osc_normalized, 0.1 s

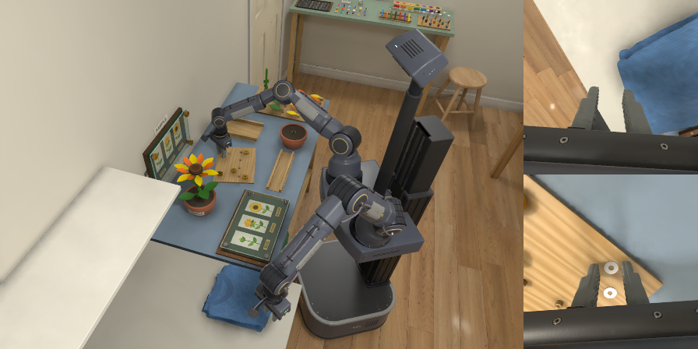R 555 -483 29, 0 0 -100, 50 -86 0, 26. L 522 398 131, 1 0 -100, 50 -86 0, 28. Base. Camera 697 913 1335, -17 -67 -72, -98 22 2

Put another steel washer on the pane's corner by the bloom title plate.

[-0.003, 0.000, -0.016, 0.000, 0.000, 0.000, 0.52, 0.000, 0.000, 0.000, 0.000, 0.000, 0.000, 0.49, 0.000, 0.000, 0.000]
